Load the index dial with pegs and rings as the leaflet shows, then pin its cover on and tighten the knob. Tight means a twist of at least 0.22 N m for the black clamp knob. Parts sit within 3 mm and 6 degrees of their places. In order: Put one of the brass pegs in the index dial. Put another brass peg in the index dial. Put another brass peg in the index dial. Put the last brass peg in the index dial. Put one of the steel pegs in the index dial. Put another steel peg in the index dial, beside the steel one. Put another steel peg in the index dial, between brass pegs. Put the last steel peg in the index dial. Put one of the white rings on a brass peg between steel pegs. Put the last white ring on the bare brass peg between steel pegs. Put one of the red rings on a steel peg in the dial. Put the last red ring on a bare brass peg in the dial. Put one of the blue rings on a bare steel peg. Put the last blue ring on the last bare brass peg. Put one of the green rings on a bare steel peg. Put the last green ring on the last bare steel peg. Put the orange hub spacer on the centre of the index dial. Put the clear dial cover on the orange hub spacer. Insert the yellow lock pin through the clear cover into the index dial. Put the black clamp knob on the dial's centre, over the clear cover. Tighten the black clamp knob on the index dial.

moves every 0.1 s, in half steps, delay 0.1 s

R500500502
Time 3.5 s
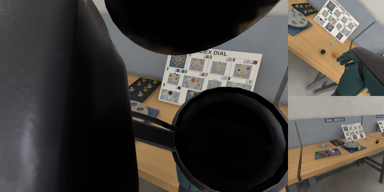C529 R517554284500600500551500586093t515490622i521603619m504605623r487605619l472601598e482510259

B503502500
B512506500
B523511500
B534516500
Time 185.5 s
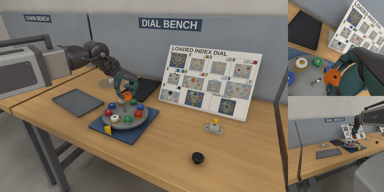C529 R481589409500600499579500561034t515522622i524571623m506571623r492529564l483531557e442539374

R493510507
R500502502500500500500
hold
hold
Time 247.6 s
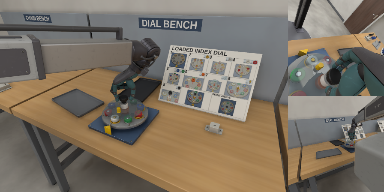C529 R478594411500600501400500500043t515518622i524577623m506577623r492532578l482532570e486541399

hold
hold
Rt500501500i500499500m500498500
Rt500505500i500496500m500495500
Ri500495500m500494500
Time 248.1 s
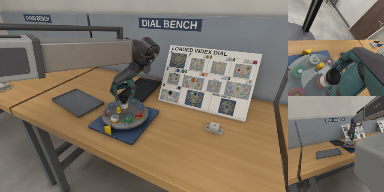C529 R477594412500600500400500492043t515519622i524577623m506576623r492532578l482532570e486541402

Rt500505500i500495500m500494500
Rt500504500i500495500
Rt500503499i500498500m500498499
Rt501510497i499496499m500494498r500499497l501499498
Rt502516495i499492499m500491497r500499496l502499496
Rm500491497r500499496
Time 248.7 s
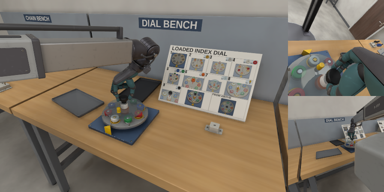C529 R477594412500600500400500492032t515524622i524572623m506571623r492531577l482532570e486541402

R500500500500512500500t501517495i499490498m500489496r500499496l502499496
R500500500500528500500m500489497r500499496l501499496
R502500500500550498500t501516495m500490497r500499496l501499496
R502500500500570498500t502516495r500499496l501499496
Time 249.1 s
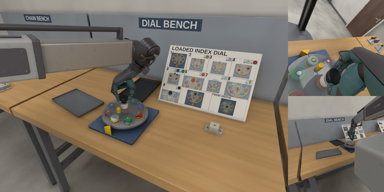C529 R477594412500600500400500502030t514525622i524571623m506570623r492530573l483531564e486541400

R502500500500588500500r500499496l501500497
R502500500502600500500t503517495m499489497r500499496l501500497
R502500500502606500500r500499496
R500500500500608500500r500499496l500501498
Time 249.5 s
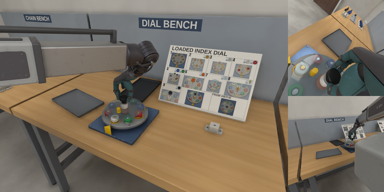C529 R477594412500600499415501552030t515525622i524571623m507570623r492529569l484530560e481541385

R500500500500608500500
R500500500500608498500
R500500500500608498500t501517495m500491497r499501498
R500500500500608498500
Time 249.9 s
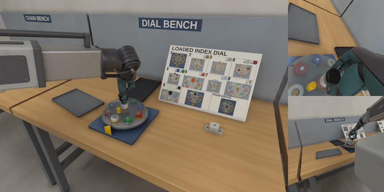C529 R477594411499600499489501599030t516525622i524571623m506569623r492528565l483531557e464540372

R500500502500604498500
R500500502500600496500
R500500502500596498500
R500500502500596498500
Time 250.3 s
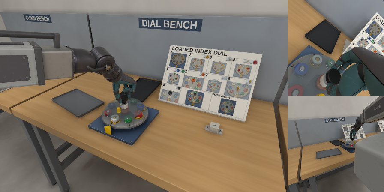C529 R477594411499600500562501578030t515524622i524570623m506569623r492529565l483531557e445540372

R502500502498598498500
R502500504496602498500
R502500504496606500500
R502500502498608500500
